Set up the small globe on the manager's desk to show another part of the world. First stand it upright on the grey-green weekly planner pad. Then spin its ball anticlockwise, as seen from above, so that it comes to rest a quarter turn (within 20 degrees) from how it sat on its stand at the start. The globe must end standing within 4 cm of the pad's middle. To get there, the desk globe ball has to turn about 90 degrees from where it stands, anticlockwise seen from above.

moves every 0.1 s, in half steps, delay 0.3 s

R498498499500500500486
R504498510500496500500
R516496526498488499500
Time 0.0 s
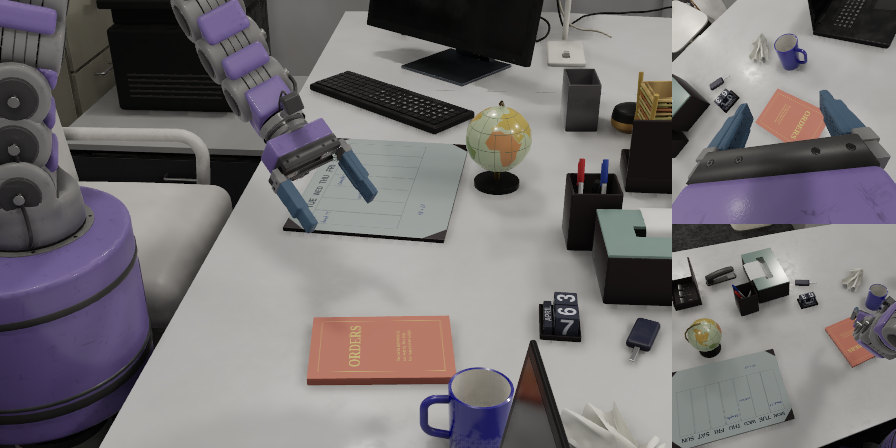C529 R498648519553560440420511441094e439558570

R528496544496478500500
R536496560494472500500
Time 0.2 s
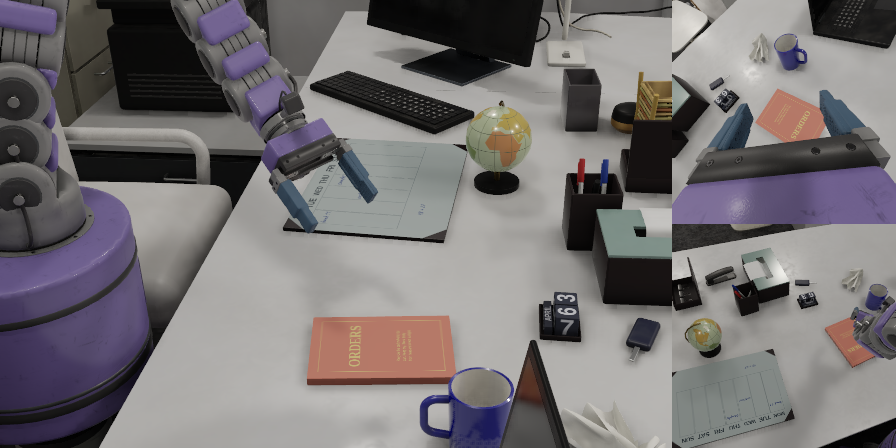C529 R499648520553560441421511440085e439558571

R544498572494466500500
R548498580493462501500e500510526
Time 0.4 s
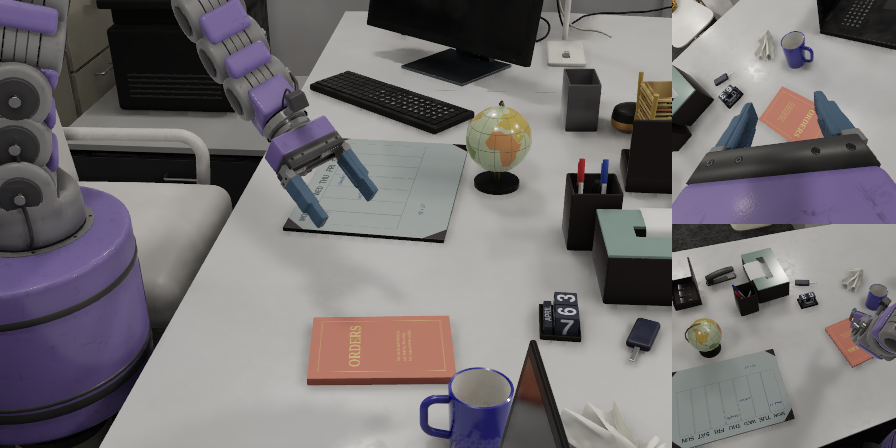C529 R502647524558559444426509434080e438559574

R548496580491462501500
R549494580492462499500
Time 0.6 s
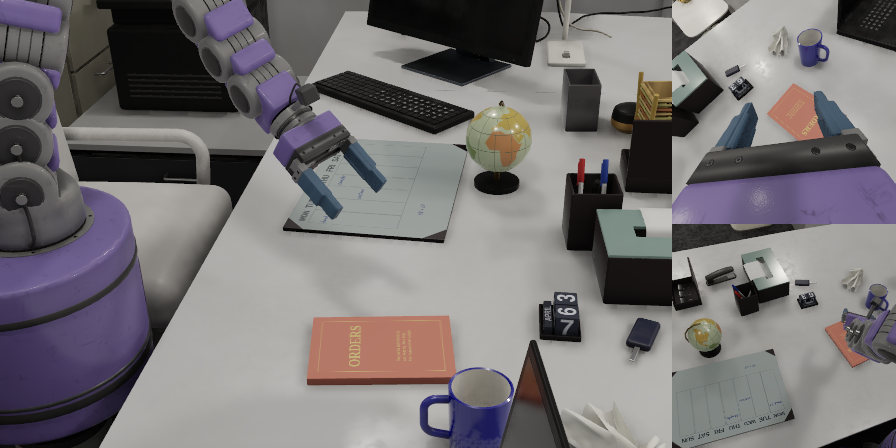C529 R507648532564558450435508425080e438561579

R549496580494462498500
R549496580494462500500
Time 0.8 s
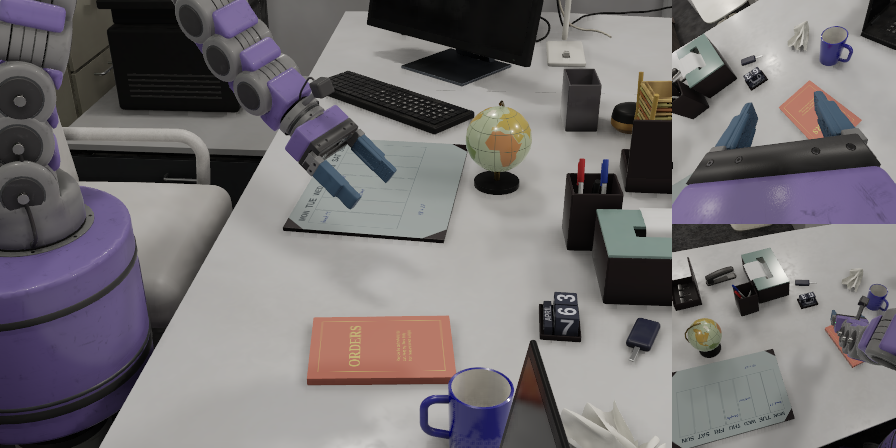C529 R512648541571556457446504416080e438562581

R548496580494462500500
R545496581494462500500
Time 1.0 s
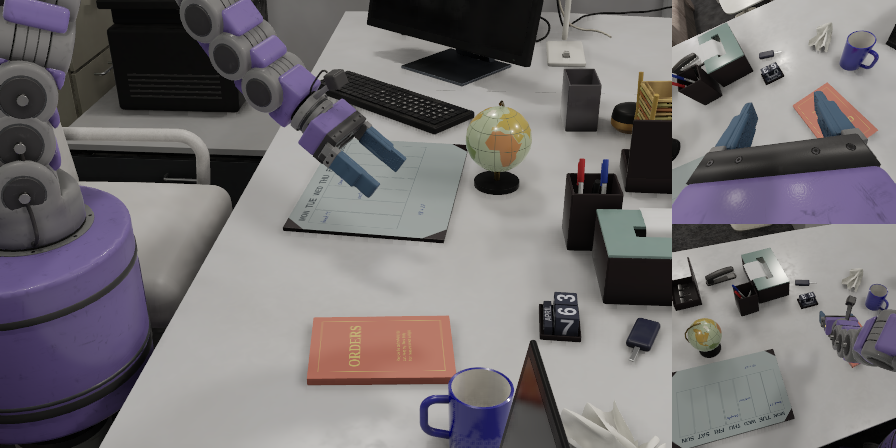C529 R517647547575555463455502411080e439563582

R545496581494462500500
R547496582494460500500
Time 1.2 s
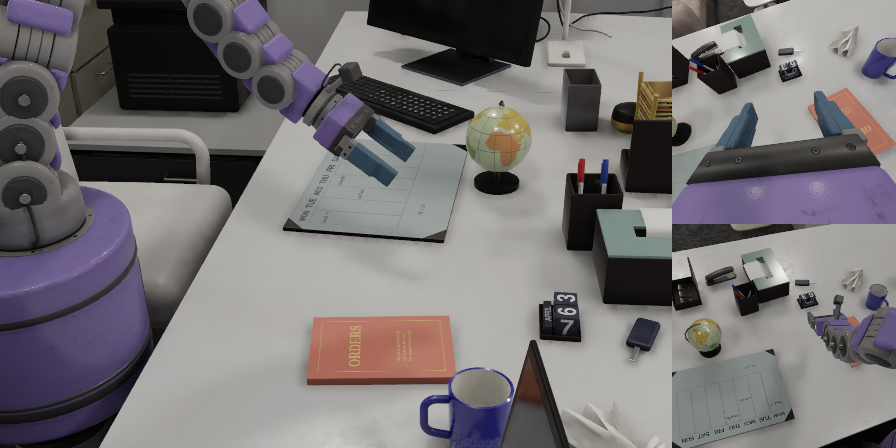C529 R523647558580554475471499404080e442563582

R546496579494460500500
R544496578494462500500
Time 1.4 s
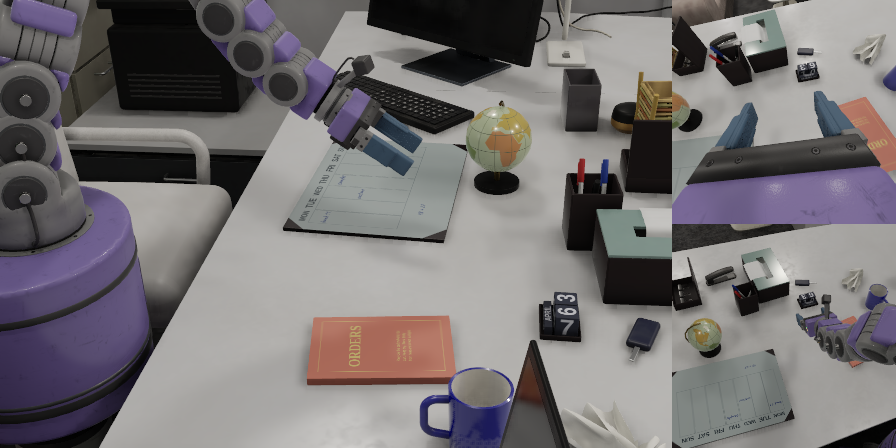C529 R529647567583554484484496401080e445563582

R545496581494462500500
R544496583494460500500
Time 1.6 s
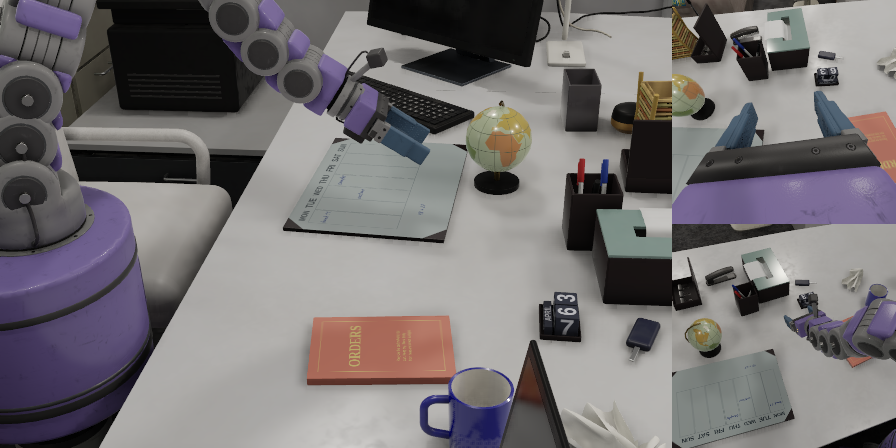C529 R534648576584554495498493400080e448564580

R539496570496464500500e547506465
R532492558496472499500e544506460
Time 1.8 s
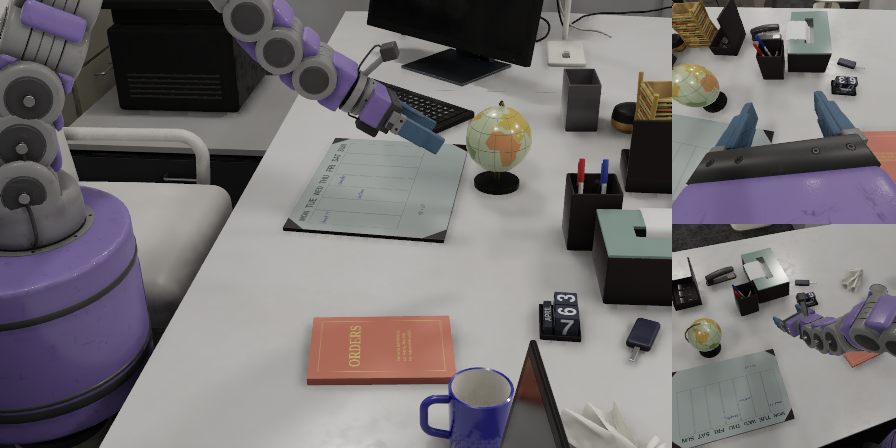C529 R539647585584554505512490401080e452564579

R525494551496474499500e545510447
R525494551496474499500e546518439
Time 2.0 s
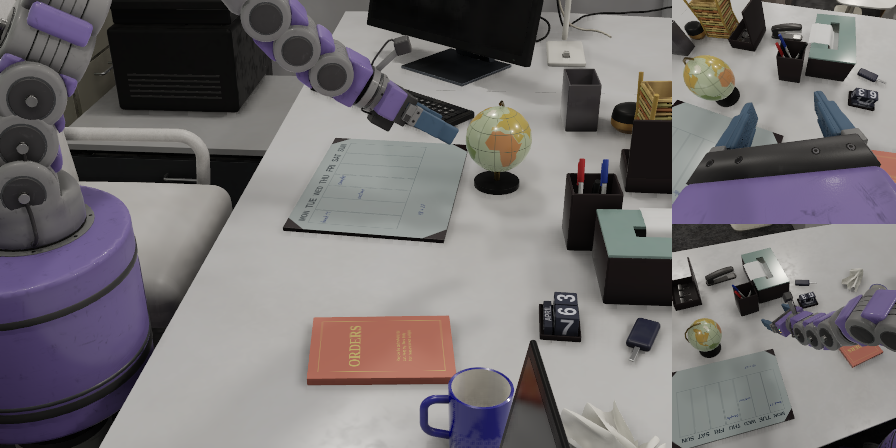C529 R543648594583555514525487404080e457565577

R529494551496474499500e545528443
R527498552496474499500e538534459
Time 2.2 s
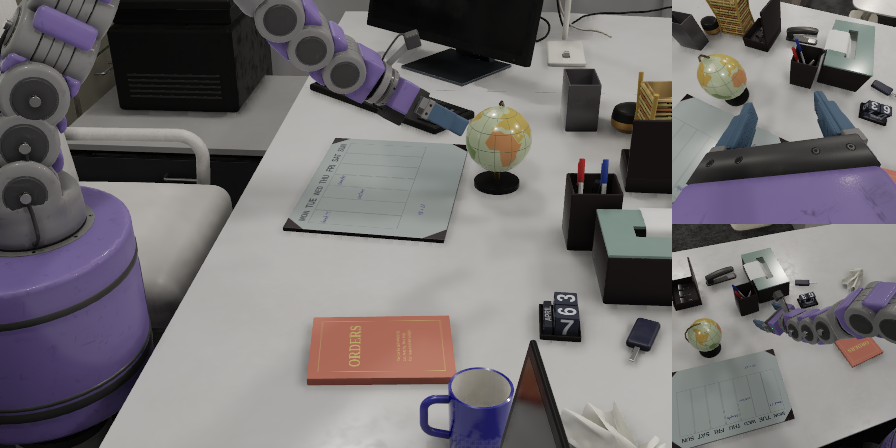C529 R546648600581555521534485407080e461566572

R531494558496472499500
R535496568496466500500
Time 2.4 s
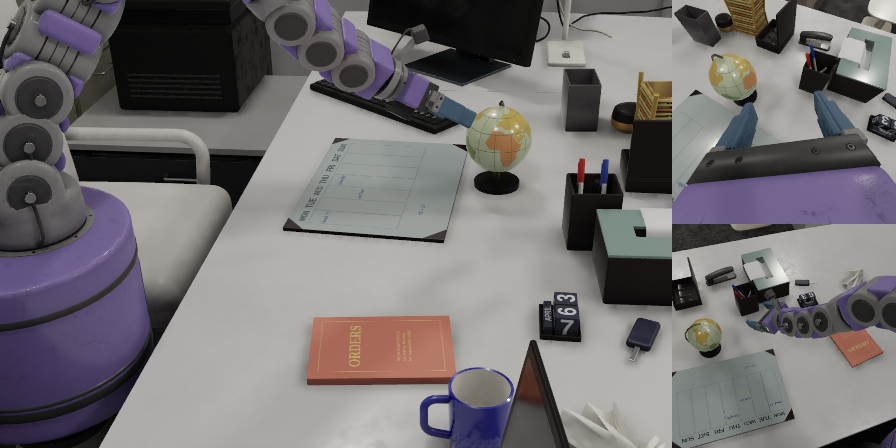C529 R550648605579555527542484411080e466569567

R541496575494464500500
R541498575493464497500
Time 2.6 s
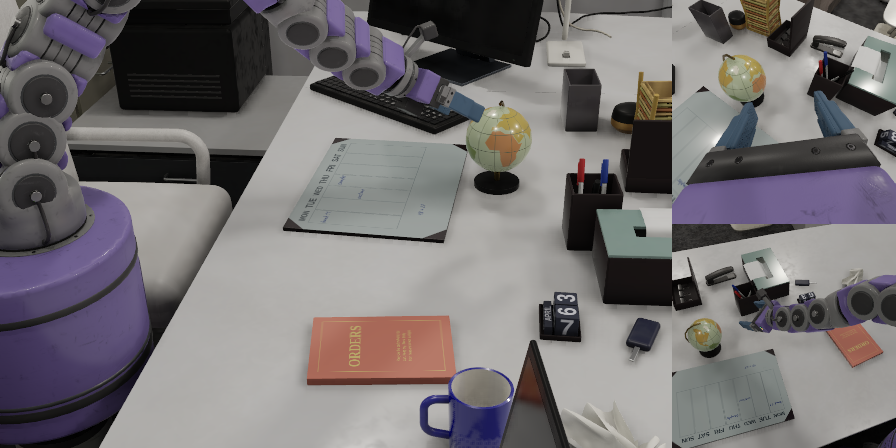C529 R553648612576556534551482416080e469572566

R539494574493462497500e529544551
R538498571494462500500e540540557
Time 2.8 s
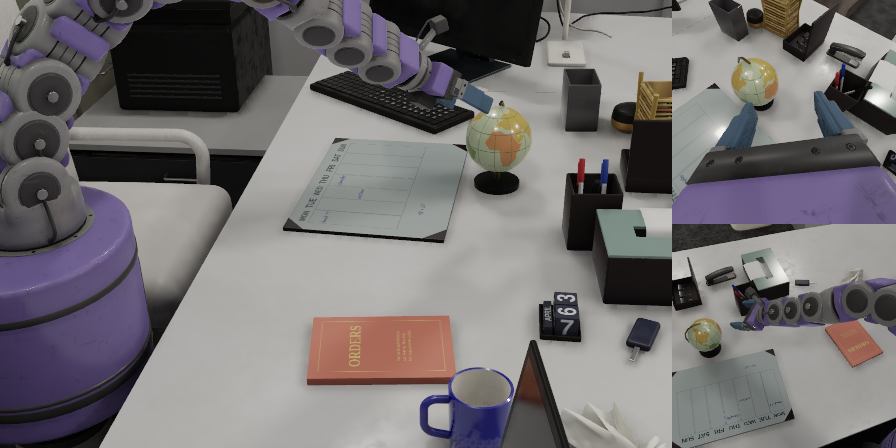C529 R558648620570558542562481424080e473576568

R539492574494464498500e544544561
R535492573494466498500e547550554
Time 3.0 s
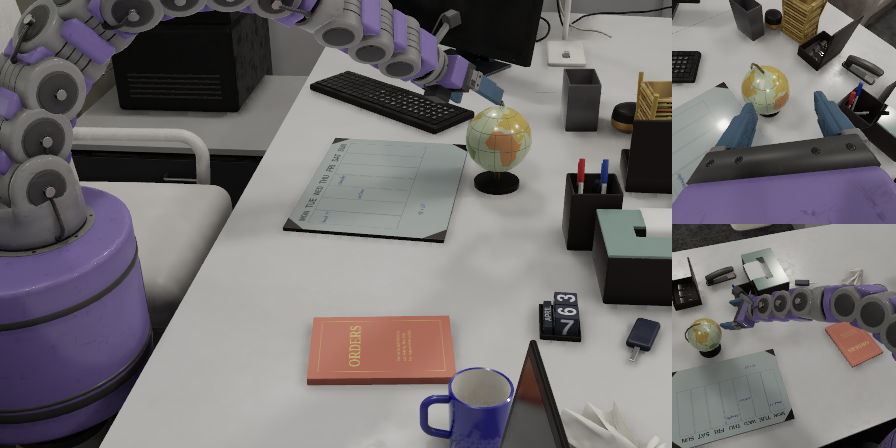C529 R563649628564559549572478434080e477581573

R528494565497470497500e549552539
R521498549499476497500e542554525
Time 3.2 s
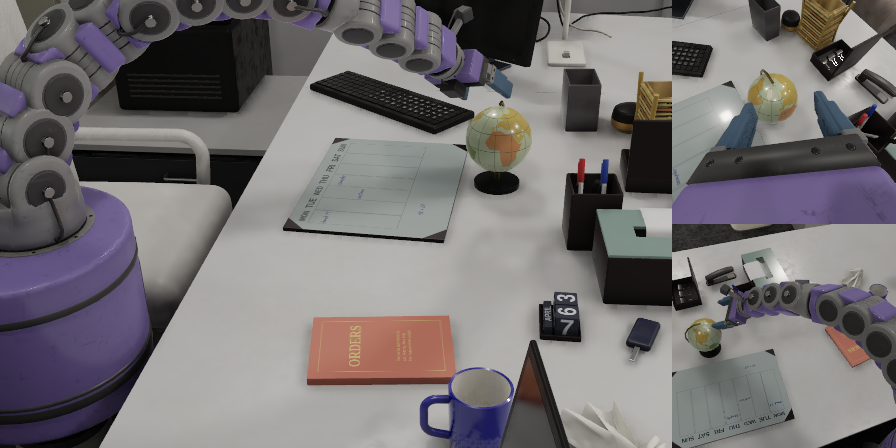C529 R566649634558561554578477442080e479583577

R513496533501484498500e529546514
R505494515503492499500
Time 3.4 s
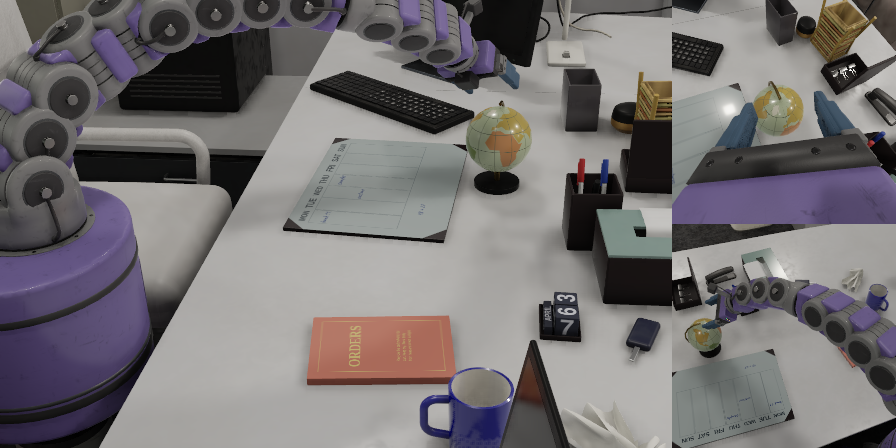C529 R571648644550562560586475455080e486590585

R500494500503498499500
hold
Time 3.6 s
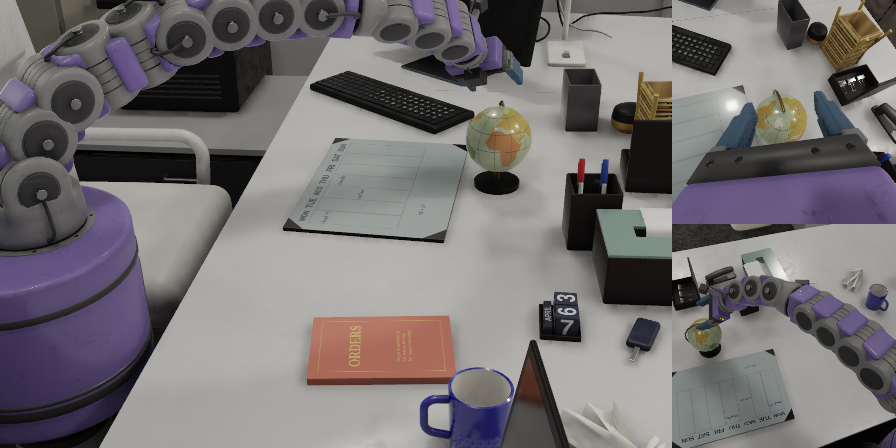C529 R572649648546563563589474461080e489594587

hold
R498496499
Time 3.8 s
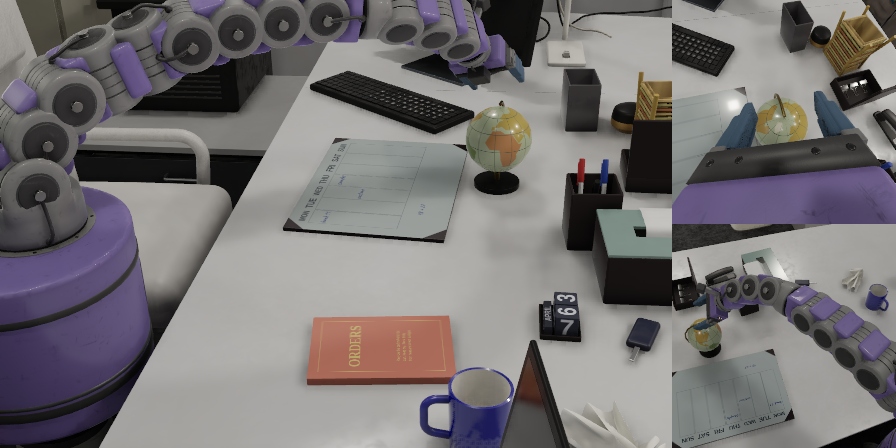C529 R573648648545562564589474462080e490595586

R498498499500500500460
R502510505500500500460
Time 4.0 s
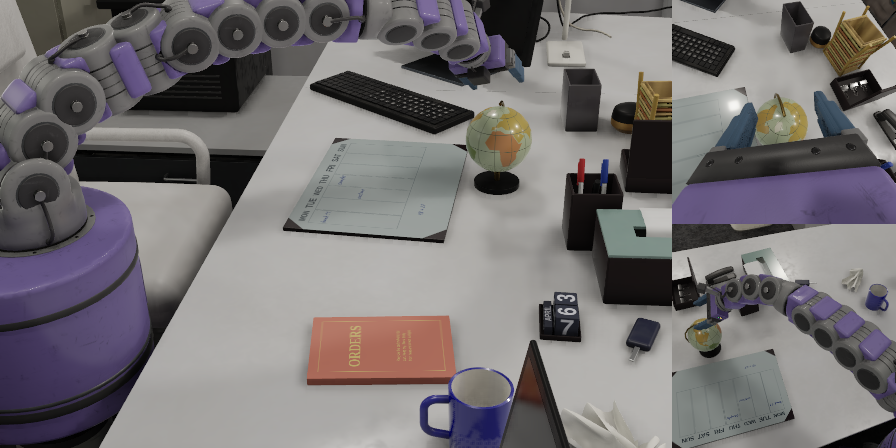C529 R573648648545562564589474462080e490595586

R506522513500502500460
R506530517500502500460
R506524517501502498468
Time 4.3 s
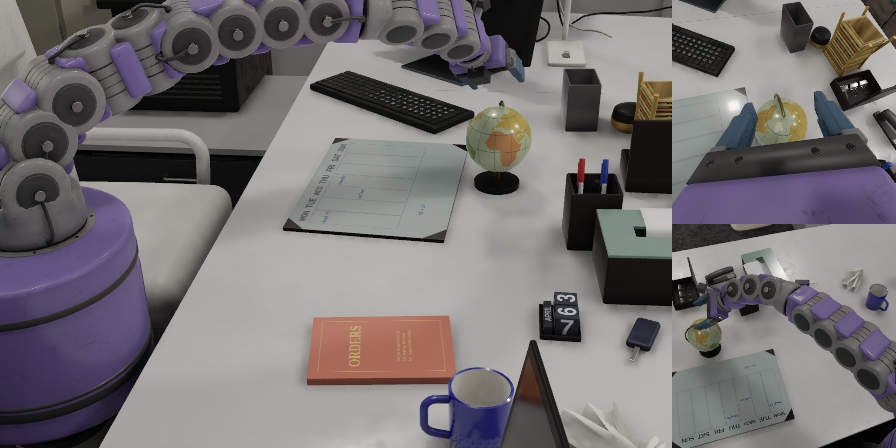C529 R573648648545562564589474462076e490595586

R504522510501502498500
R501520507
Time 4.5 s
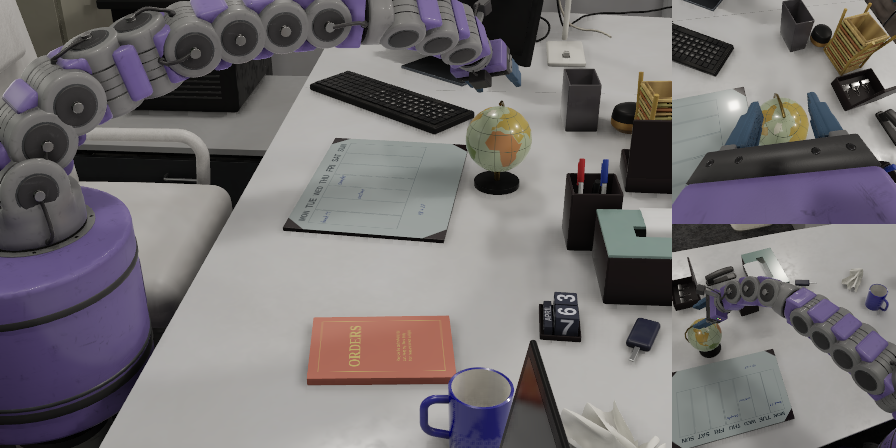C529 R574652650546563563589475461054e491600588

R500514504
R500512504
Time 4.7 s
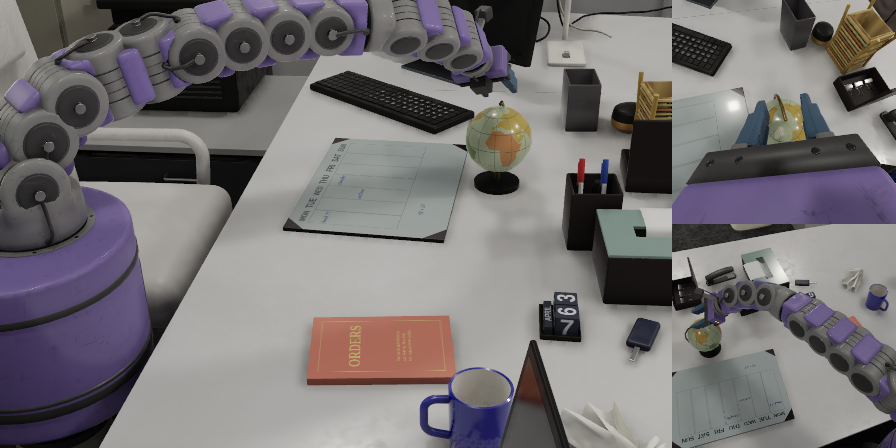C529 R575655652546562563588474461036e492604590

R499508504
R497500501
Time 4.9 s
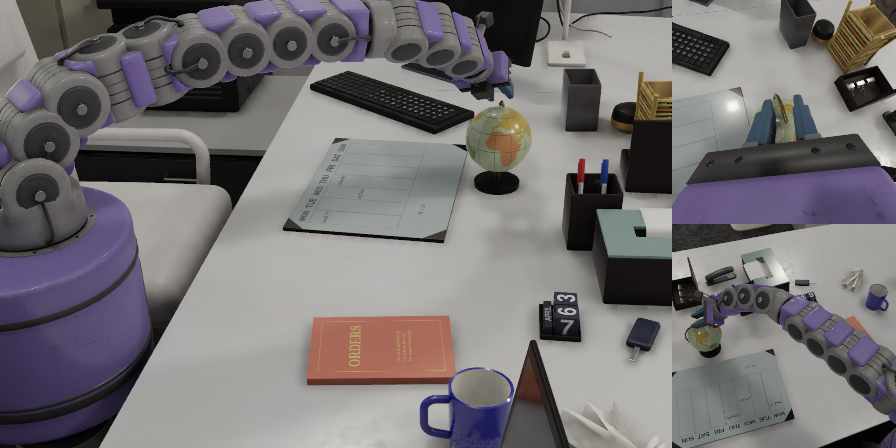C529 R575658652546562563588474460026e492606590

hold
R496496499500500500473
